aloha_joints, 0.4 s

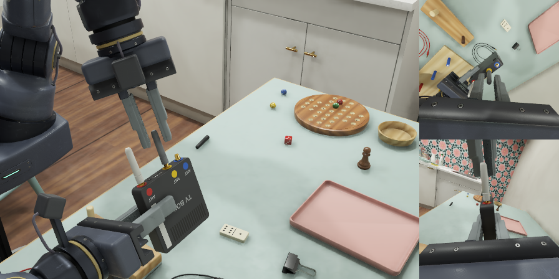R joints 1 81 31 32 39 79 55, 646 101 170, -16 99 -2, 90 16 40, 20. L joints -38 34 -30 71 -12 61 160, 605 132 251, 40 4 -92, 52 81 26, 19. Torso joints 491. Camera 1053 -190 606, -61 57 -55, 69 73 0
[-0.658, 0.593, -0.520, 1.234, -0.202, 1.059, 2.786, 0.17, 0.020, 1.407, 0.540, 0.557, 0.680, 1.375, 0.957, 0.18, 0.491]

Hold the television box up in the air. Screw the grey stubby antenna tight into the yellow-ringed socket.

[-0.664, 0.598, -0.530, 1.231, -0.197, 1.060, 2.830, 0.00, 0.021, 1.407, 0.541, 0.558, 0.681, 1.375, 0.956, 0.00, 0.491]
